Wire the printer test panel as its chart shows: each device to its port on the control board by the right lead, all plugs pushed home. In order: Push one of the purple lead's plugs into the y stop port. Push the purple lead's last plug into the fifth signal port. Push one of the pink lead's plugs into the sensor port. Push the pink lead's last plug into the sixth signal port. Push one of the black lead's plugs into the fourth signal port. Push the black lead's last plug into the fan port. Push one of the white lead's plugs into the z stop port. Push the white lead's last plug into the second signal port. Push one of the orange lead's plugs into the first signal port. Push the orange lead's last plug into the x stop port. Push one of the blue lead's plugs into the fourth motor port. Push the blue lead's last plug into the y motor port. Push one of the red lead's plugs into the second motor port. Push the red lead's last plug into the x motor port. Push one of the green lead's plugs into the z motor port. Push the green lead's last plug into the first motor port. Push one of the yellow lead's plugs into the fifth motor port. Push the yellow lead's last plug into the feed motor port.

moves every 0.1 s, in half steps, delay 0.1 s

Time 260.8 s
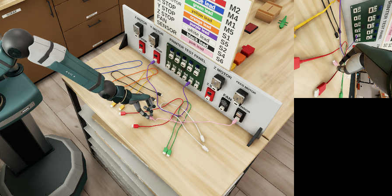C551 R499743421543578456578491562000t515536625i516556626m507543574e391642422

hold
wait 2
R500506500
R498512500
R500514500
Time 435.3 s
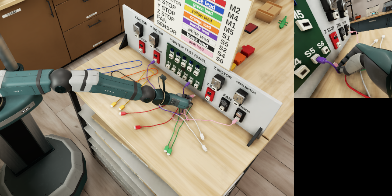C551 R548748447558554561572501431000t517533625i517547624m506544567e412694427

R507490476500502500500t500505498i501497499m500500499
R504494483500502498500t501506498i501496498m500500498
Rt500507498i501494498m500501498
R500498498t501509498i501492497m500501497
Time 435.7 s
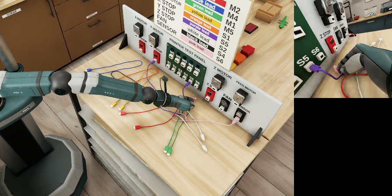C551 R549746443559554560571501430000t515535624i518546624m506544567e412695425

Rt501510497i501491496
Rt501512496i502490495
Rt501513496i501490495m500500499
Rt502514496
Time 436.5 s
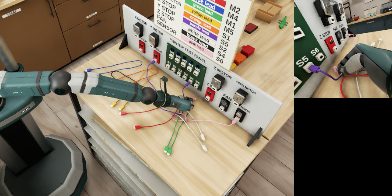C551 R549746442559554560571500429000t514533625i519542622m506545563e412695425

Rt501497500i498516502m500499507
Ri498514502m500500506
Ri498512500m500501505
Ri498507500m500500503
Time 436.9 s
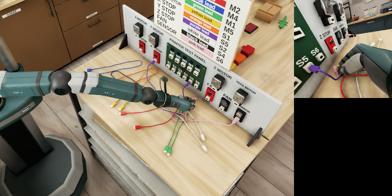C551 R549746442559554560571500429002t515533624i517555625m506543570e412695425

Ri499504500m500500502
Rm500500501
hold
R500498500t500496500i500505500
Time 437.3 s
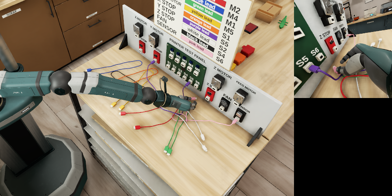C551 R549746442559554560571500429007t515531625i515562625m506544574e412695425

R501490504503502497500
R502484510507502494500
R504488520508500492500
R507498523507500492500
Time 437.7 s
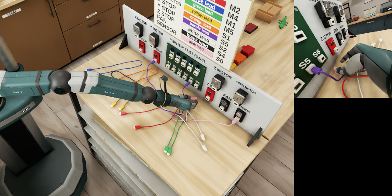C551 R550744443561551560570500429012t515528625i516566625m506544574e412694426

R506508519
R505514511502500498500
R501518504
R500520500
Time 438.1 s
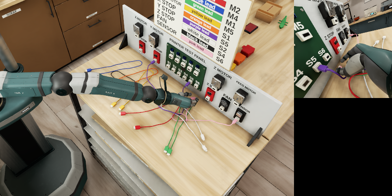C551 R551745447562548562571500429013t515528625i516566625m506544574e412699427

R500518500
R500518500
hold
R500504498
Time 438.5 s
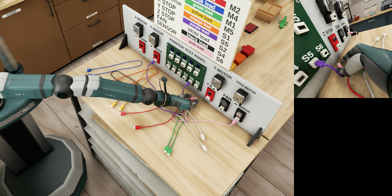C551 R551748447562547562571500429013t516527625i516566625m506544574e412703427

R498504498500500500500t498500499
Ri499500500
R500504500
hold
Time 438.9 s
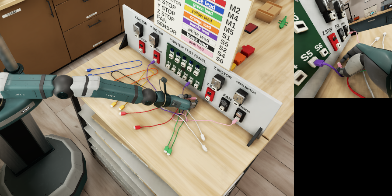C551 R551749447563547562571500429013t516527624i516566625m506544574e412703427

Rt499501500i500498500
R500504500t500507499i501493499m500500498
R498502502t500512498i501488497m500500497
R499500504i501489497m500500497
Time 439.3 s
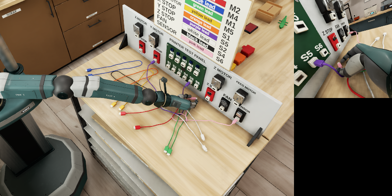C551 R551749447563547562571500429011t516528624i516565625m506544574e412704427

Rt499506499i500495499m500500497
Rt499501500i500500501m500500497
Ri500501501m500500497
Ri500499500m500500497
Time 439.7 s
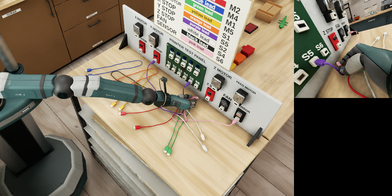C551 R551749448562547563571500429002t516534623i516558624m506544570e412703427

Rt499502500
hold
R500498500
R500488498
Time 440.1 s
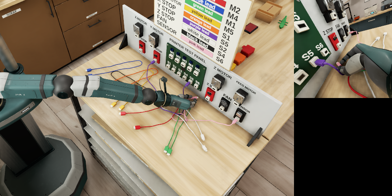C551 R551749448562547563571500429003t516534624i516559625m506544567e412703427

R499478494
R495468489502502498500
R492468483503504497500m500500501
R491466479505504495500
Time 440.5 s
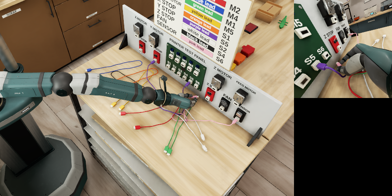C551 R551745447563546562570500429003t515534624i516559625m506544567e412697427

R489466478505504495500
R489468480505504495500
R492472483503504497500
R496486491
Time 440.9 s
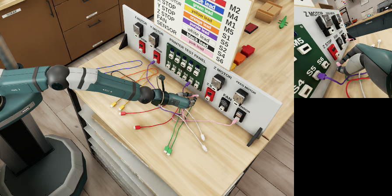C551 R549738442567542562568500427003t515534624i516559625m507544568e411686425

hold
hold
R486488493498500500500
R468478484495500503500
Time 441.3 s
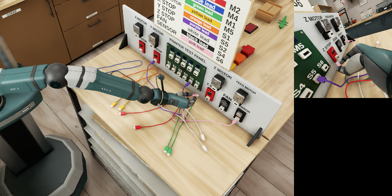C551 R548736441567541562568500426003t515534624i516559625m507544568e411684425

R448472477493500508500
R435478473492500510500
R419488468492502508500t500503499i500497499
R408498463492502508500t500504499m500500499
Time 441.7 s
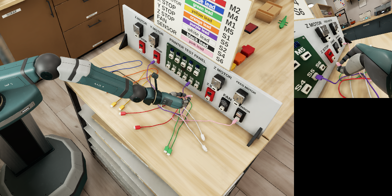C551 R539732436566546559567500426003t515534624i516559625m507544568e407668423

R405510459494504510500t501505499i501496499m500500498
R409520456494504510500
R418528454492504510500m500500498
R428534452494504510500t500503499i500497499
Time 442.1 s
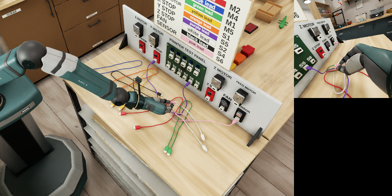C551 R520733427565553555565500424000t516538623i517556624m507544567e398652420

R447536464495504507500m500501498
R469536478497502505500t499500502i499501502m500499509
R486536491
R496536499t500500502i500501502
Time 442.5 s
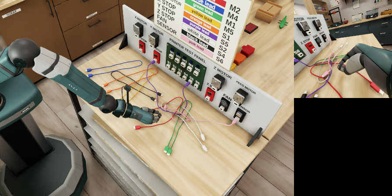C551 R508740419563558552563500423000t516540623i517554624m507544566e396648416

R500532502t500504500i500496500
R502526502i501495500
R502516502t500505499i500496499m500500499
R500504500t500509497i501492497m500500497
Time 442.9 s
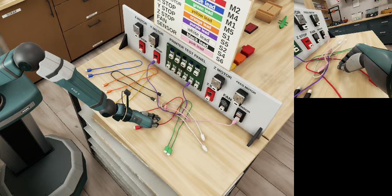C551 R508747419563558552563500423000t515541625i516554626m507543574e399652416

Rt500508498i501493498
Rt500504499i500498499m500500497
Rt500503499i501500500
Rt501504498i501498499m500501500
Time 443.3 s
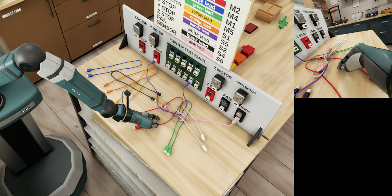C551 R508748419563558552563500423000t515540625i517551626m507543571e399652416

R500498500495496507500t500503499i501500500m500500501
R500498502489492515500m500500502
R502494502482488520500t500503499i499501500m500500502
R504494501477484525500i499501500
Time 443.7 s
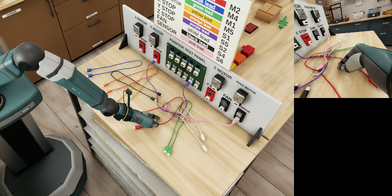C551 R508748419557565550566500425000t515539625i518551625m507543572e398652416

R504494501475480528500m500500501
R505494503473478526500
R507494503473474524500t500504499
R506496501474474522500
